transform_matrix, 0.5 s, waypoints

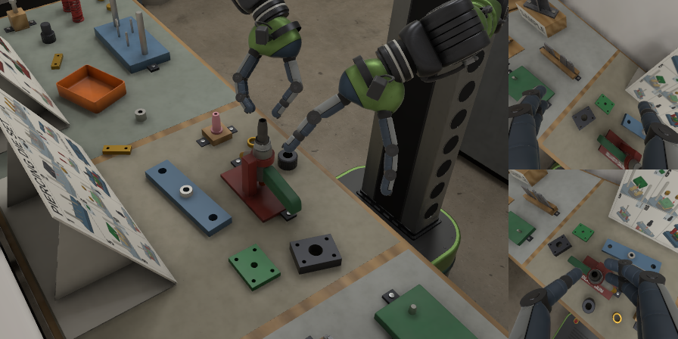R 578 167 200, 47 36 -81, 61 -79 0, 32, tips 0 -25 146, 12 24 146, -12 24 146. L 612 391 252, 61 20 -77, 51 -84 19, 126, tips 0 75 145, 12 -74 147, -12 -74 147. Base. Camera 1070 819 823, -43 -59 -69, -81 59 0
right matrix: 0.639 0.610 0.468 0.578 0.495 -0.792 0.357 0.167 0.588 0.003 -0.809 0.200; gripper: 0.032; thumb: 0.000 -0.025 0.146; index: 0.012 0.024 0.146; middle: -0.012 0.024 0.146
left matrix: 0.603 0.511 0.612 0.612 0.510 -0.837 0.196 0.391 0.613 0.194 -0.766 0.252; gripper: 0.126; thumb: 0.000 0.075 0.145; index: 0.012 -0.074 0.147; middle: -0.012 -0.074 0.147
base: 0.000 0.000 0.000

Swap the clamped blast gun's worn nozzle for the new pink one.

right matrix: 0.638 0.611 0.468 0.577 0.496 -0.791 0.357 0.167 0.589 0.005 -0.808 0.156; gripper: 0.028; thumb: 0.000 -0.023 0.145; index: 0.012 0.023 0.147; middle: -0.012 0.022 0.146
left matrix: 0.604 0.511 0.612 0.612 0.511 -0.837 0.195 0.391 0.612 0.195 -0.767 0.252
